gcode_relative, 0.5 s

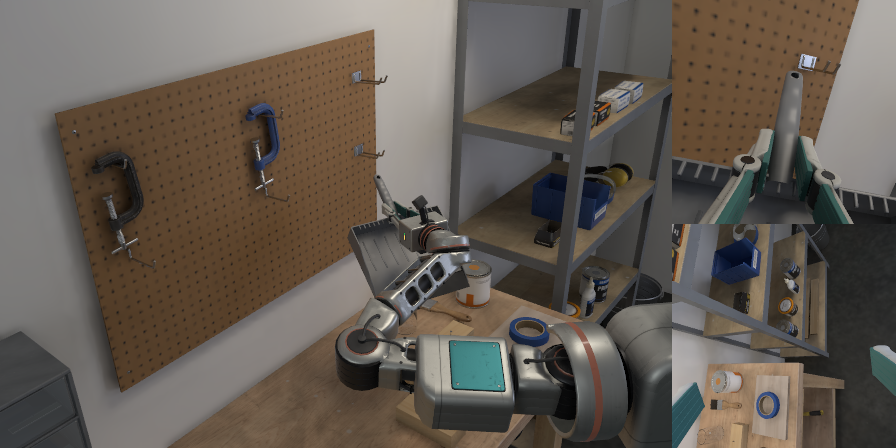R 426 -288 651, 68 0 -73, -45 -79 -42, 144. L 629 512 479, 94 33 -3, 33 -94 2, 21. Camera -839 732 1176, 89 -5 -44, -7 -100 -4

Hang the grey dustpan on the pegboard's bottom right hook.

T1 G91 G1 X0.0 Y0.0 Z0.0 A0.0 B0.0 C0.0 S144.0
T2 G91 G1 X63.3 Y-65.7 Z44.4 A0.2 B1.0 C15.2 S0.4
